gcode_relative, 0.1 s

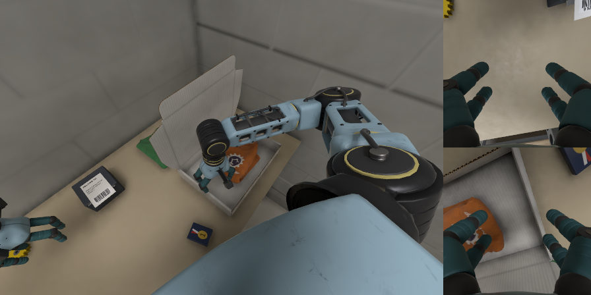R 332 -165 135, 0 0 -100, 7 100 0, 71, tips 18 -44 131, 19 44 131, -19 44 131, -19 -44 131. L 426 311 161, 0 0 -100, 0 -100 0, 69, tips 18 43 131, 19 -42 131, -19 -43 131, -19 42 131. Base. Head -34 54. Camera 113 -41 670, 48 -33 -81, -56 -83 0

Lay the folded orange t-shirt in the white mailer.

T1 G91 G1 X5.2 Y-8.5 Z-2.6 A-0.1 B-0.1 C2.5 S71.1
T2 G91 G1 X0.0 Y0.0 Z0.0 A0.0 B0.0 C0.0 S69.6
